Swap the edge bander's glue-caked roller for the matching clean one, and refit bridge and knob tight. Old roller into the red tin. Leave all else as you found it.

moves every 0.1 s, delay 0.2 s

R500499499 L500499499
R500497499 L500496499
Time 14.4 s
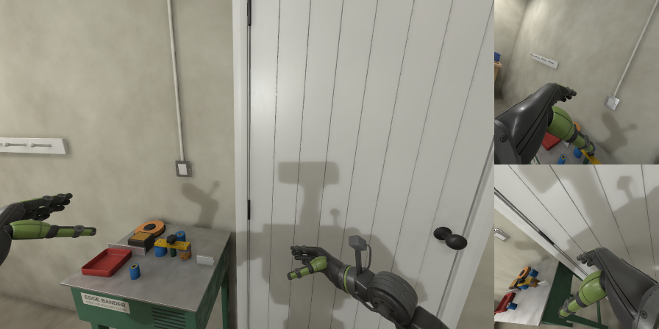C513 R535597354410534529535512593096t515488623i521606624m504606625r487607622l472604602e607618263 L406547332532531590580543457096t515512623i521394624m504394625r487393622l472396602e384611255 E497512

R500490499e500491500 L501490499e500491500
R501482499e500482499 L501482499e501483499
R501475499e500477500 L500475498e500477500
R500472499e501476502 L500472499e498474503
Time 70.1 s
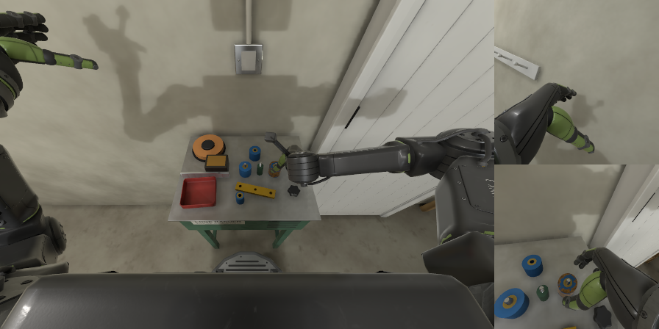C555 R530622338468591526564500577069t515505624i524589625m507589626r491540565l479539559e603563297 L413531342538531587577543452096t515512623i521394624m504394625r487393622l472396602e386595266 E500554

hold
R499505500t500505500i500495500m500495500
R497511502
R497514502t500505500m500495500
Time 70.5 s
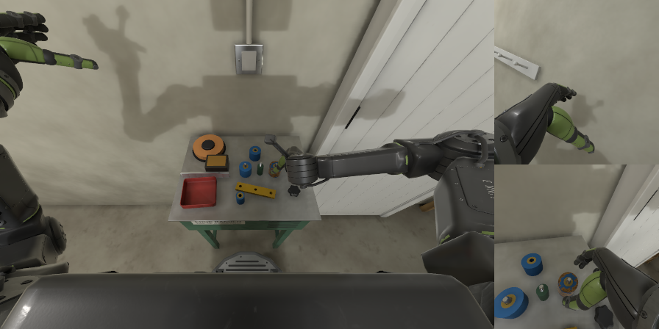C555 R530624338469591526563500577068t515505624i524588625m507588626r491540565l479540559e602564297 L413531342538531587577543452096t515512623i521394624m504394625r487393622l472396602e386595266 E500554

R497514501t500504500i500495500m500495500
R498513501t500504500i500495500m500495500
R500511500t500504500i500495500m500495500
R501506499t500504500i500495500m500495500
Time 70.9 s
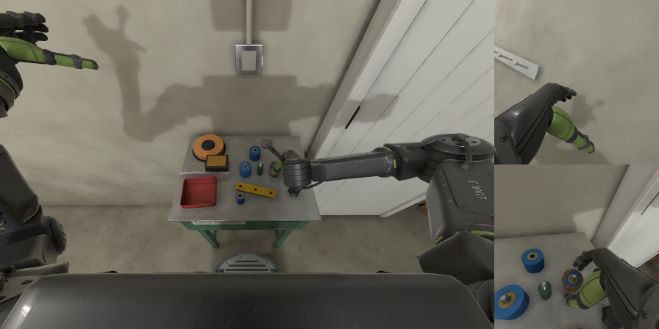C555 R528630340469591526563500577055t515511624i524581625m507581626r491540566l479540559e600567298 L413531342538531587577542452096t515512623i521394624m504394625r487393622l472396602e387595266 E500554

Rt500504500i500495500m500494500
Rt500504500i500495500m500494500
Rt500504500i500495500m500494500
Rt500499500i500495500m500499500
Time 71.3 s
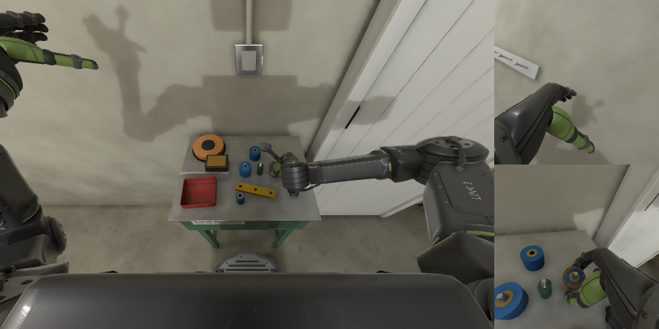C555 R528632340469591526563500577044t515515625i524574626m507574626r491540566l479540559e600568298 L413531342538531587577543452096t515512623i521394624m504394625r487393622l472396602e386595266 E500554

Rt500509499i500496499m500496498
Rt502526494i499489497m499488495r500500498l500500498
R500498499t503541487i498482495m499481493r500500497
R500490499t504543484i498480494m499480492l501500497
R501480499t504543484i497478494m499478492r500500497
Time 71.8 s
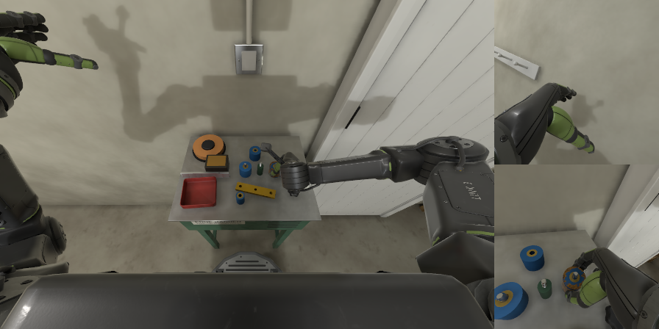C555 R528631339469591526563500577040t515518624i524572625m506572625r491540563l479540557e600568298 L413531342538531587577543452096t515512623i521394624m504394625r487393622l472396602e386595266 E500554

R501474499t504543484r500500497l501501498
R501470499l500500498
R501469500r499500497l500500498
R499470499
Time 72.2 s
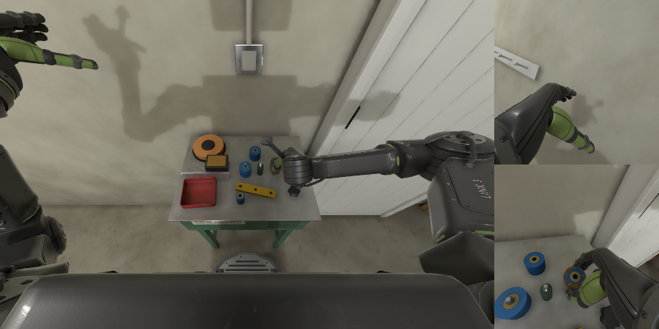C555 R528622339469591526563500577039t515518624i523573625m505572625r491540561l479540555e601563298 L413531342538531587577543452096t515512623i521394624m504394625r487393622l472396602e387595266 E500554

R492475496500499500500r500501497l500500498
R482481493500498501500
R468489489500497500500
R457495486501496500500r499501499l500501499
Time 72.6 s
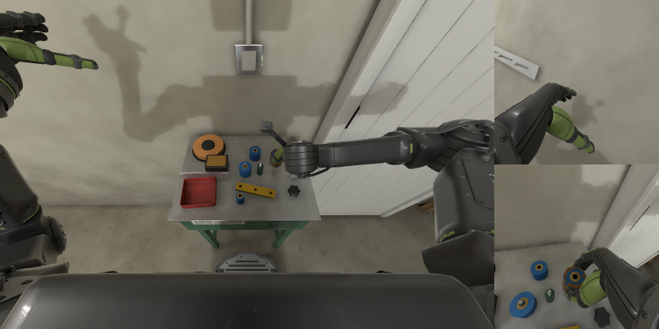C555 R522611338467591525562500578039t515518624i523573625m505572625r491541557l479540552e599558301 L413531342538531587577543452096t515512623i521394624m504394625r487393622l472396602e386595266 E500554

R452499484501495500500e455503522
R452499483500495500500e451491521
R453499483500495500500t503543484r500501499l500501499e448483518
R453499483500495500500e448484514
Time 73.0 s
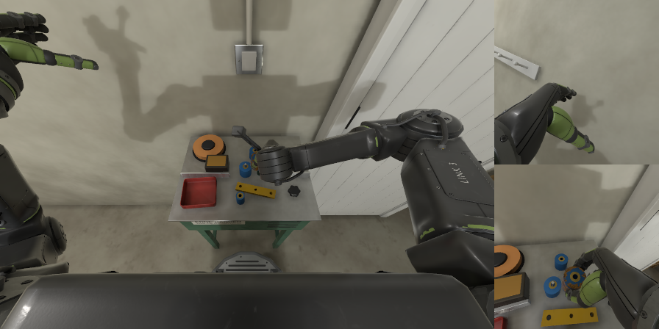C555 R502611331466591523556500583039t515518624i523573625m505572625r490541557l478541552e580558310 L413531342538531587577542452096t515512623i521394624m504394625r487393622l472396602e387595266 E500554

R454498484500495501500e452492509
R454499484500495500500
R454498484500495500500
R453498484500495501500e457513498
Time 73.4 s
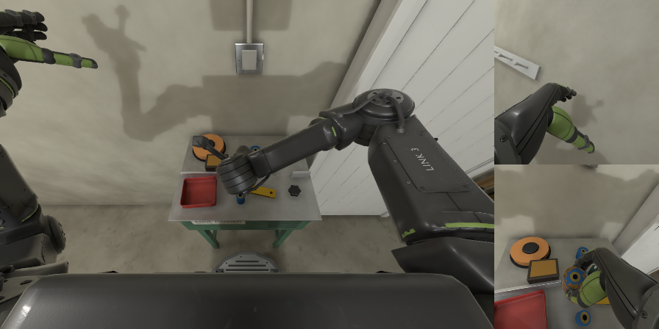C555 R483610325465591521551500586039t515518624i523572625m505572625r490542556l478542551e558553315 L413530342538531587577542452096t515512623i521394624m504394625r487393622l472396602e386594267 E500554

R454500484500495501500e460526494
R457503484500495501500e461526491
R469514488500496500500e472529490
R483524493e486534490
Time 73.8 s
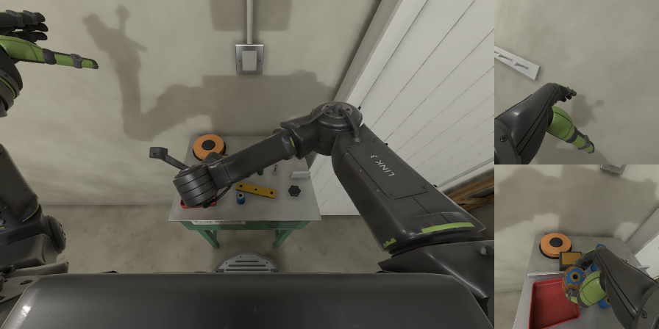C555 R461612318463591518544500590039t515518624i523572625m505572625r490542556l478542551e541562312 L413531342538531587577542452096t515512623i521394624m504394625r487393622l472396602e387595266 E500554

R494525497e496529492
R500518499e501522494
R502510499e502516496
Re502511497
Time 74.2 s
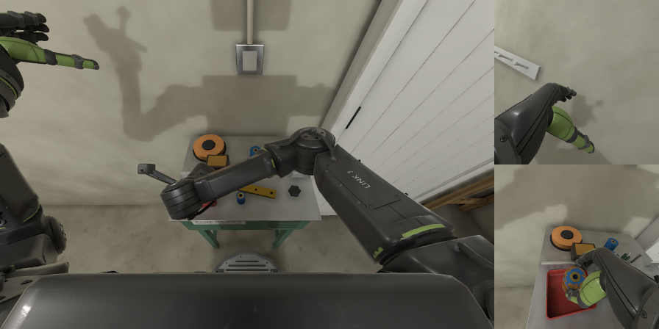C555 R458621317463591517543500590039t515518624i523572625m505572625r490542556l478542551e537574309 L414531342538531587577543452096t515512623i521394624m504394625r487393622l472396602e387595266 E500554

hold
hold
hold
hold
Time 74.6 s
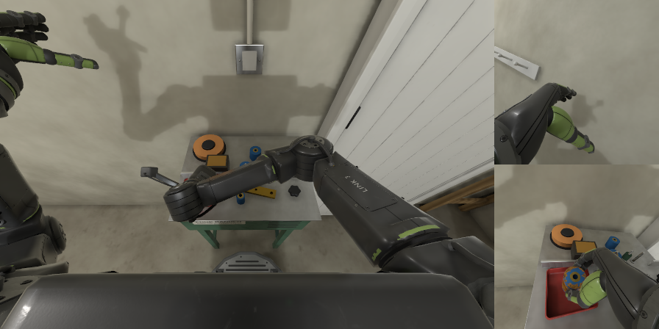C555 R458622317463591517543500590039t515518624i523572625m505572625r490542556l478542551e538577308 L413531342538531587577542452096t515512623i521394624m504394625r487393622l472396602e387595266 E500554

R501506499
R501514499
R501517498t502543484m501478492r500501500e502516494
R501516499e503521492
R501513499e502516494
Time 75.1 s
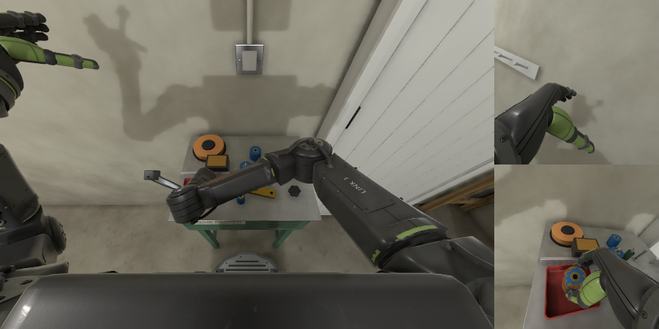C555 R458629317463591517543500590039t514518624i523572625m506573625r490543556l478542551e538581307 L413531342538531587577542452096t515512623i521394624m504394625r487393622l472396602e387595266 E500554

R501508499
R501503499
hold
Rt506543484
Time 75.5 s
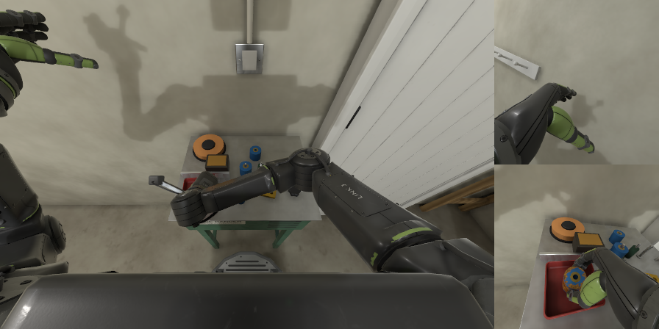C555 R458631317463591518543500590039t512518624i524572625m507573625r490543556l478542551e538585305 L413531342538531587577543452096t515512623i521394624m504394625r487393622l472396602e387595267 E500554

hold
R501502499t505533490i498483495m499482494
R501502499500499500500t501512498i499494499m500494499
Rt499499500i500501500m500501500
R501501498500498500500t499497500i500503500m500503500
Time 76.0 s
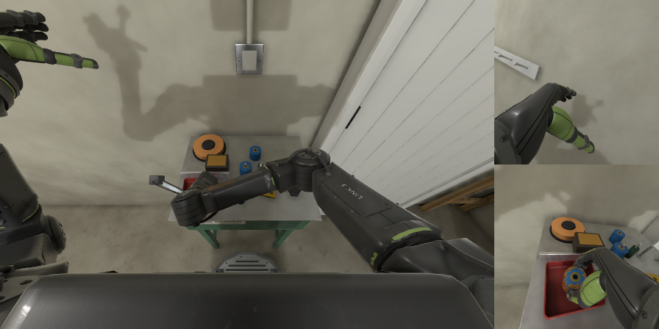C554 R458631317463591517543500590040t513518624i524572625m507573626r490543556l478542551e539585306 L413531342538531587577543452096t515512623i521394624m504394625r487393622l472396602e387595267 E500554

R501499498t499496500i500505500m500505500e502506497
R501490499t501485499i500517499m500516499r500498503l500498504
R502479500t502486500i500515500m500514500r500498506l500499503
R506467502t502492500i500509500m500509500r500499505l501498506
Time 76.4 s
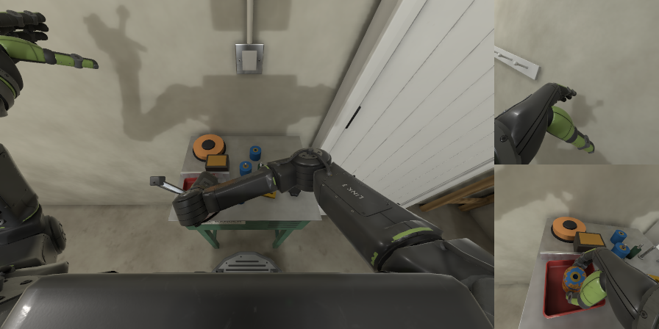C555 R458631317463591516541500591054t512512624i524580625m507580626r490542557l478541552e540586305 L413531342538531587577542452096t515512623i521394624m504394625r487393622l472396602e387595266 E500554

R511462507t501499500r500500503
R523472517501501501500t501502500r500500502l500500503e522477513
R535486526r500500502l500500502e536470515
R542495531r500500502l500500502e543466513
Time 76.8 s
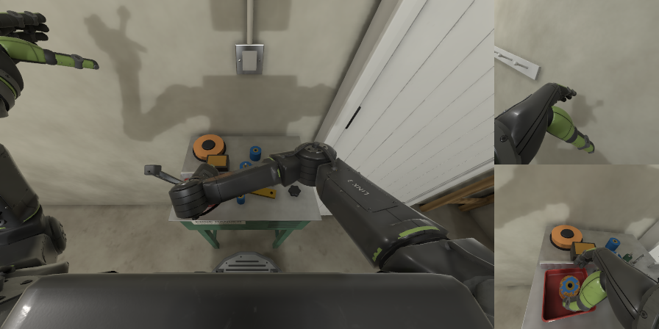C555 R461618320462591517541500591071t514503624i524589625m507589626r490541562l479539557e545578309 L413531342538531587577542452096t515512623i521394624m504394625r487393622l472396602e387595267 E500554

R544498532500501501500r500500502e546473507
R543499532500502501500r500500502e545487500
R543499531e545492496
R543499532501501500500r500499501
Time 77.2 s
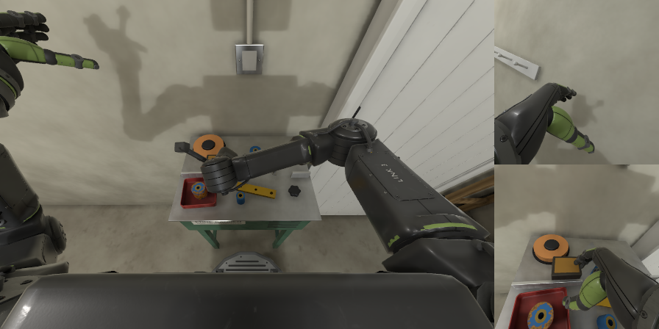C555 R479616333461590518543500591070t515504624i524589625m507589626r490541564l478539559e565567312 L413531342538531587577543452096t515512623i521394624m504394625r487393622l472396602e387595266 E500554

R543499532501502501500r500499501
R543499532
R542500531
R537504528500501500500
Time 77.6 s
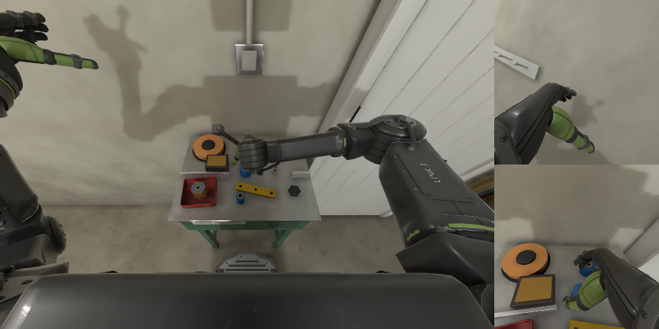C555 R500616349461590520545500590070t515504624i524589625m507589626r490540566l478539559e583564308 L413531342538531587577542452096t515512623i521394624m504394625r487393622l472396602e387595266 E500554

R530510522
R517515511500501501500
R506516503
R501510499
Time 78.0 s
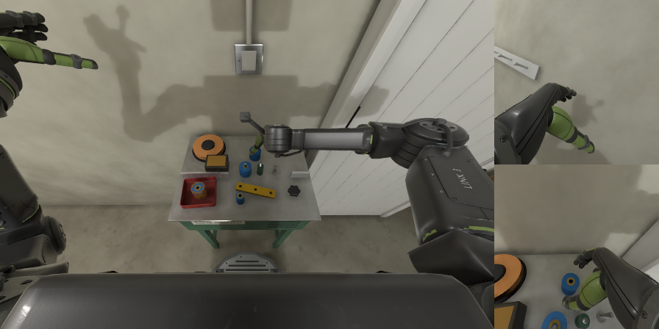C555 R512619359461590520545500589070t515504624i524589625m507589626r490540566l478539559e592564304 L413531342538531587577543452096t515512623i521394624m504394625r487393622l472396602e386595266 E500554

R500504499
hold
hold
hold
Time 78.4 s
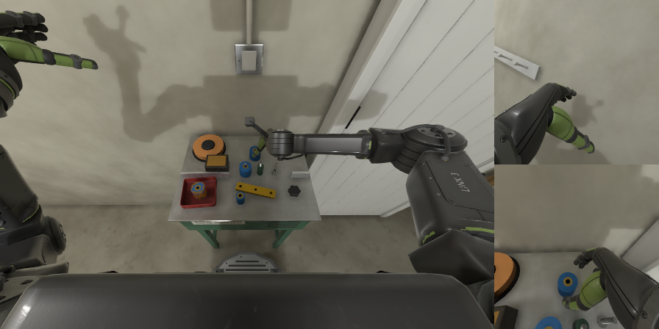C555 R512624359460590520546500589070t515504624i524589625m507589626r490540566l478539559e592566304 L413531342538531587577542452096t515512623i521394624m504394625r487393622l472396602e387595266 E500554

R498505500t500506500i500495500m499495500
R496511501
R496514501t500506500i500495500m500495500
R497514501t500505500i500495500m500495500
R498513500t500505500i500495500m500495500
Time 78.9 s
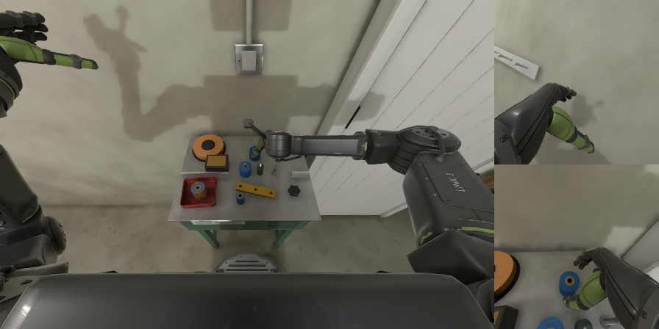C555 R511627360460590520546501589061t515509624i524585625m506585626r490540566l478539559e589568304 L413531342538531587577542452096t515512623i521394624m504394625r487393622l472396602e387595266 E500554

R499511499t500504500i500495500m500495500
R500505499501500500500t500504500i500495500m500494499
Rt500504500i500495500m500494499
Rt500504500i500495500m500495500
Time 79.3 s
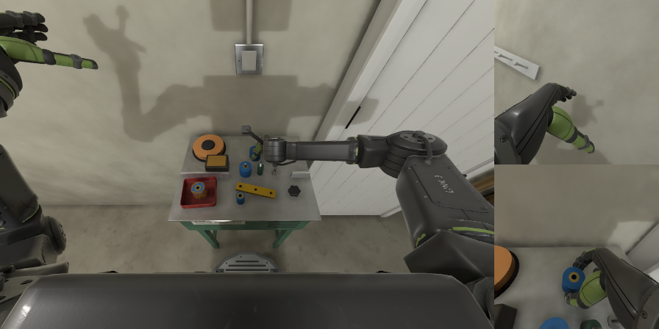C555 R509633360460590520546500589049t515515624i524578625m506578626r490540566l478539559e588571304 L413531342538531587577542452096t515512623i521394624m504394625r487393622l472396602e387595266 E500554

Rt500504500i500495500m500496500
Rt500501500i500499500m500500501
Rt501517498i499493499m500493498r500500498l501500499
Rt503533491i498485496m499486495r500500497l501500497
R501498499t504543484i498479494m499480492
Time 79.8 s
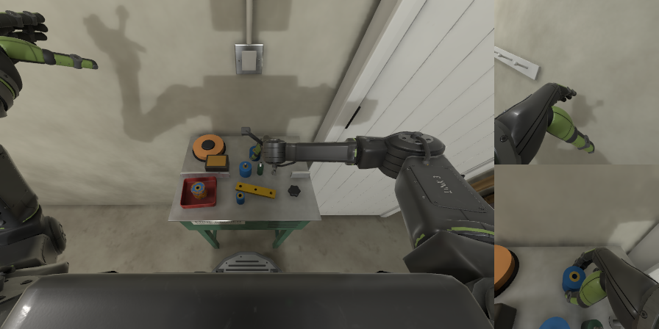C555 R509632360461590521546500589044t515516624i524574626m506575626r490540566l478539559e588571304 L413531342538531587577543452096t515512623i521394624m504394625r487393622l472396602e387595266 E500554

R501489499i498479494r500500497
R501478499t504542484i498476494m500478492r500500497l500500498
R501468499m500477492l500500498
R503463497500501500500i497476493r500500497l500501498
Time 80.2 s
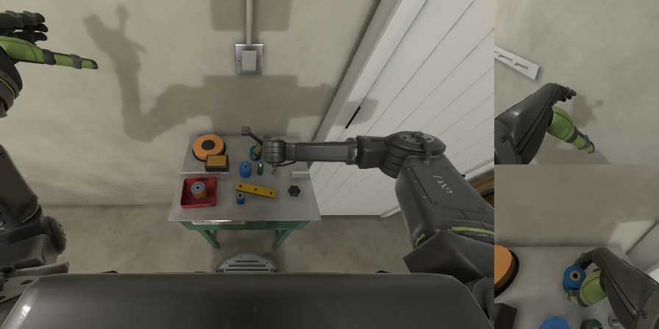C555 R510630360461590521546500589039t515520624i524574625m506574625r490540562l479539556e589569305 L413531342538531587577542452096t515512623i521394624m504394625r487393622l472396602e387595266 E500554

R509463490500503500500
R516468482500505500500t504543483i496477493r500501497l500501498
R524481473500507500500
R530491466500509500500
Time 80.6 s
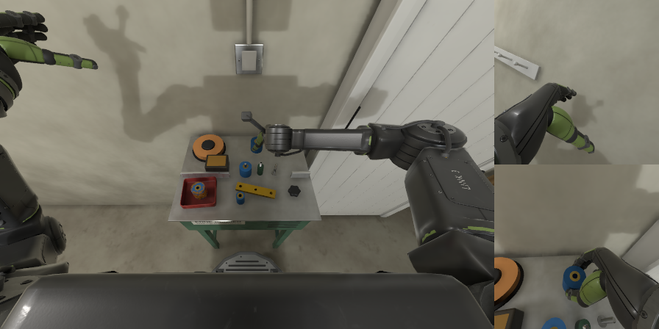C555 R512615357461590522549500587039t515519624i524573626m507574625r490540559l479540554e593562304 L413531342538531587577542452096t515512623i521394624m504394625r487393622l472396602e387595266 E500554

R532497464500510500500r499501498l500501498
R530500466500510500500
R520505477500507500500
R509509489499503500500t505543483r500502499
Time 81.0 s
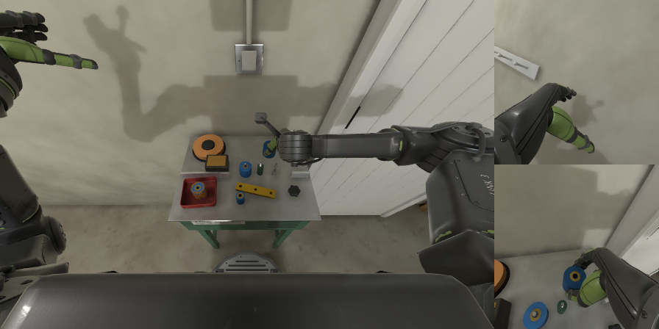C555 R526611342465589528561499579039t515519624i524573626m506574625r490541556l478541551e602562298 L413531342538531587577543452096t515512623i521394624m504394625r487393622l472396602e386595266 E500554

R503508496
hold
hold
hold
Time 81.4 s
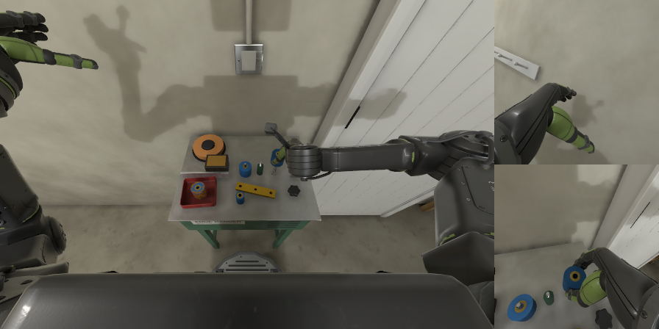C555 R528615340466590528563500577039t515519624i524573626m506574625r490543556l478542551e604563296 L413531342538531587577542452096t515512623i521394624m504394625r487393622l472396602e386595266 E500554

R500504499499500500500
R500508499
R500509498
R500507499500500500500
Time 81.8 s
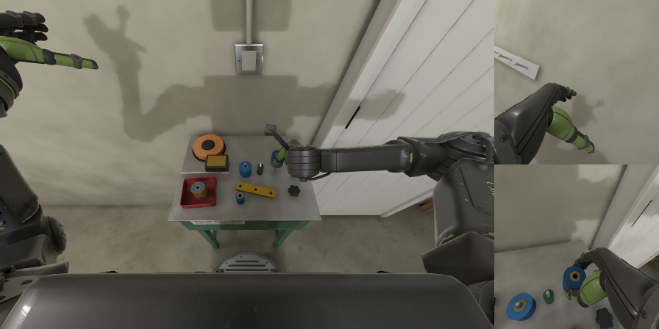C555 R528617340466590527563501577039t515519624i524573626m506574625r490543556l478542551e603564297 L413531342538531587577543452096t515512623i521394624m504394625r487393622l472396602e386595266 E500554

hold
R501501499
hold
hold
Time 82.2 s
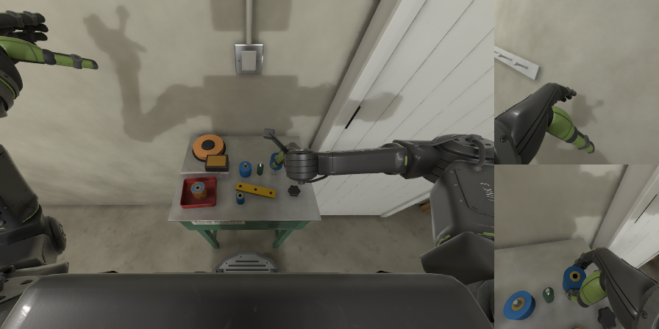C555 R528619339466590527563501577039t515519624i524573626m506574625r490543556l478542551e603565297 L413531342538531587577542452096t515512623i521394624m504394625r487393622l472396602e386595266 E500554

hold
R501504499
R501510498
R501516498
R501519499e497507500
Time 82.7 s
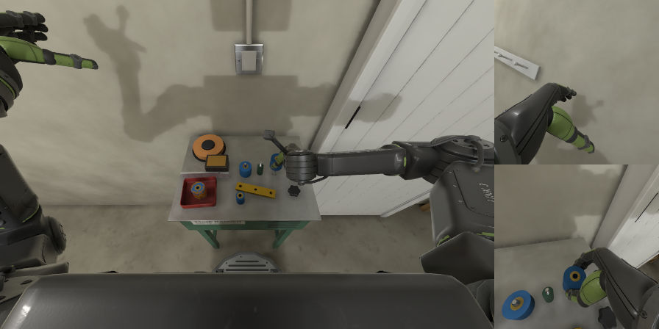C555 R528622339466590527563501577039t515519624i524573626m506574625r490543556l478542551e603567296 L413531342538531587577543452096t515512623i521394624m504394625r487393622l472396602e386595266 E500554

R501519499
R501517499
R501513499
R500507499
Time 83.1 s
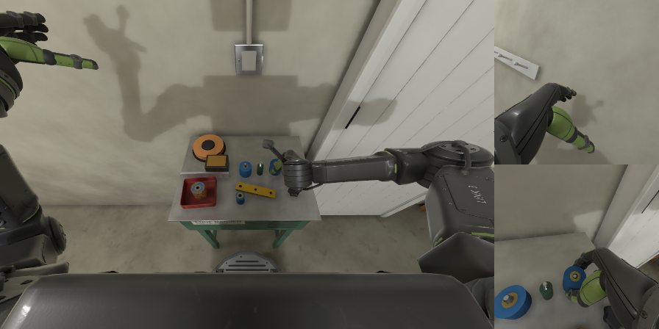C555 R528631339466590527563501577039t515519624i524573626m506574625r490543556l478542551e602570296 L413531342538531587577543452096t515512623i521394624m504394625r487393622l472396602e386595266 E500554

R501502499
hold
R501501499
hold
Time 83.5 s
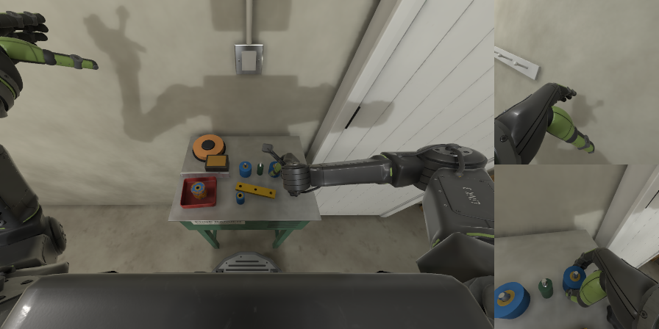C554 R528632340466590527563501577039t515519624i524573626m506573625r490543556l478542551e602571296 L413531342538531587577543452096t515512623i521394624m504394625r487393622l472396602e387595266 E500554

Rt503534489i498483495m499483494
Rt501512498i499494499m500494499
R501501499500499500500t500499500i500501500m500501500
R501501499500498500500t500497500i500503500m500503500
R501499499t499496500i500505500m500505500
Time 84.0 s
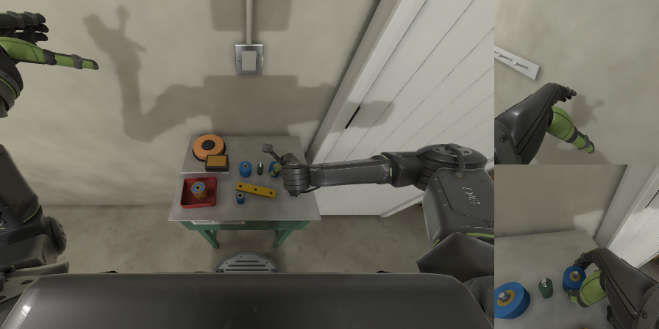C555 R528632340466590527563500578042t516517625i524574625m506574625r490543556l478542551e602571296 L413531342538531587577542452096t515512623i521394624m504394625r487393622l472396602e387595266 E500554

R501490499t499492499i500510500m500510500r500498504l500499504
R500478498500499499500t499494500i500506500m500506500r500499504l500499503
R495468494498497497500t499498500i500503500m500503500r500498507l501498506
R488466489497493493500i500499500m500499500l500499503
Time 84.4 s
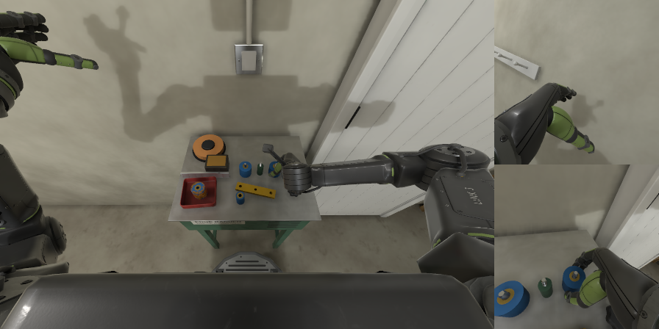C555 R528628339466590526562500579057t515510624i524582626m506582625r490542559l478541554e602569296 L413531342538531587577542452096t515512623i521394624m504394625r487393622l472396602e386595266 E500554

R476475479494486487500t500502500r500500504l500500503
R466489470491481481500r500500502l500500502
R462499466490479479500t500501500r500500502
R465506468490480480500e445484525
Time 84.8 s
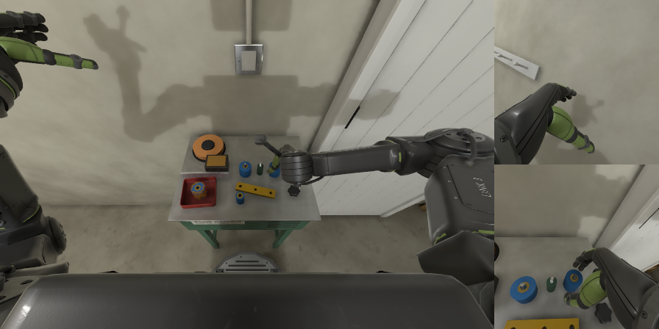C555 R518618330480597513546498589055t515511624i524582626m506582625r490541564l478540558e592562304 L413531342538531587577543452096t515512623i521394624m504394625r487393622l472396602e386595266 E500554

R476516477493486486500r500500502l501500501e457487517
R489525488497493493500e475503507
R498526495e488512501
R501520498
